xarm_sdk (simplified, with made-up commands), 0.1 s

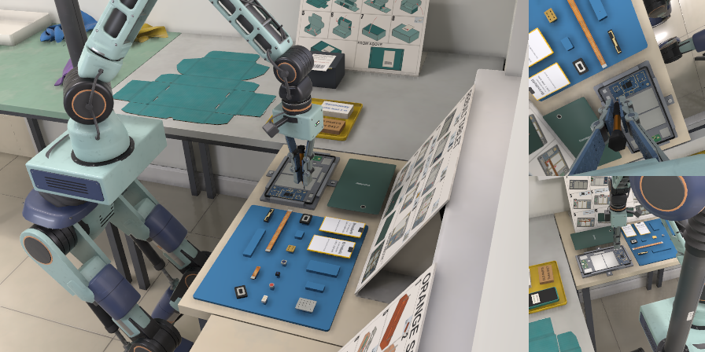R 488 117 843, 2 3 -100, -98 19 -1, 11. Base. Camera 889 -959 1642, -35 75 -57, 93 37 -8
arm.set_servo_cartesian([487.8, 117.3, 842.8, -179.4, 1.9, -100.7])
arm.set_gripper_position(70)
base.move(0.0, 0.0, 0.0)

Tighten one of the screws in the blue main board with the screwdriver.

arm.set_servo_cartesian([486.3, 117.3, 836.8, -179.6, 1.4, -128.2])
arm.set_gripper_position(38)
